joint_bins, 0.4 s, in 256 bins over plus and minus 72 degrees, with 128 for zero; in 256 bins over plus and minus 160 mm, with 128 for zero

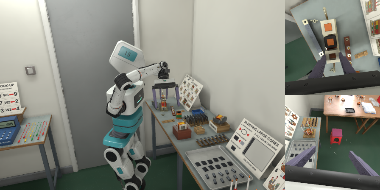R joints 153 24 -117 95 109 -113 114, 429 -257 466, 27 -58 -77, -91 -42 0, 128. L joints 68 126 -79 112 100 -79 96, 183 590 132, 0 0 -100, 95 32 0, 49. Torso joints 355. Base. Camera 728 -1478 1060, -33 86 -38, 94 33 -5

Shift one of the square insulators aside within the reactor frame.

128 128 128 128 128 128 128 255 128 128 126 128 127 130 128 78 128 128 128 128
